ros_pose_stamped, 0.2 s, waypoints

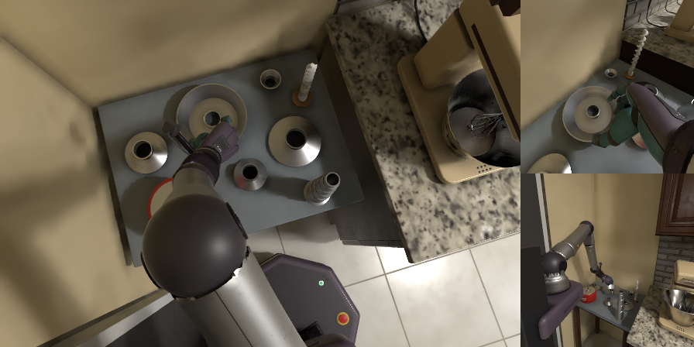R 630 -92 918, 51 14 -85, 11 -99 -10, 54, tips 15 0 124, 15 94 125, 6 43 74, -10 40 66, -22 39 60. Base. Camera 345 -60 1803, 15 -9 -98, -52 -85 0
pose: {position: {x: 0.6300, y: -0.0925, z: 0.9184}, orientation: {x: -0.960, y: -0.040, z: -0.268, w: 0.064}}
gripper: {position: 0.0536}
thumb: {thumb_x: 0.0154, thumb_y: -0.0001, thumb_z: 0.1243}
index: {index_x: 0.0153, index_y: 0.0937, index_z: 0.1252}
middle: {middle_x: 0.0059, middle_y: 0.0434, middle_z: 0.0741}
ring: {ring_x: -0.0102, ring_y: 0.0401, ring_z: 0.0664}
little: {little_x: -0.0216, little_y: 0.0390, little_z: 0.0597}
base: {forward: 0.0000, left: 0.0000, turn_left: 0.000}

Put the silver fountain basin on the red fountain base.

pose: {position: {x: 0.6599, y: -0.1153, z: 0.8900}, orientation: {x: -0.974, y: -0.010, z: -0.225, w: 0.016}}
middle: {middle_x: 0.0059, middle_y: 0.0435, middle_z: 0.0740}
ring: {ring_x: -0.0102, ring_y: 0.0402, ring_z: 0.0662}
little: {little_x: -0.0208, little_y: 0.0395, little_z: 0.0593}
base: {forward: -0.0001, left: -0.0001, turn_left: 0.000}
